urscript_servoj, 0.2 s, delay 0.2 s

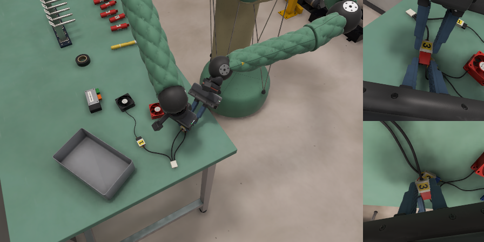R joints -43 126 8 90 135 -59 56, 717 -637 896, -11 19 -98, -85 -53 -1, 23. L joints 78 -18 -96 72 42 -44 51, 693 -599 888, 42 -67 -62, -85 -53 0, 20. Torso joints 637. Camera 1213 -788 1720, -53 15 -84, 32 95 -3
servoj([-0.7568, 2.1972, 0.1375, 1.5707, 2.3570, -1.0249, 0.9814]) # right
rq_move(202) # right
servoj([1.3661, -0.3075, -1.6718, 1.2508, 0.7249, -0.7596, 0.8891]) # left
rq_move(209) # left
set_torso([0.637])

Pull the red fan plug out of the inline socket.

servoj([-0.7541, 2.1994, 0.1341, 1.5687, 2.3516, -1.0216, 0.9826]) # right
rq_move(255) # right
servoj([1.3668, -0.2890, -1.6702, 1.2883, 0.7180, -0.7800, 0.9011]) # left
rq_move(255) # left
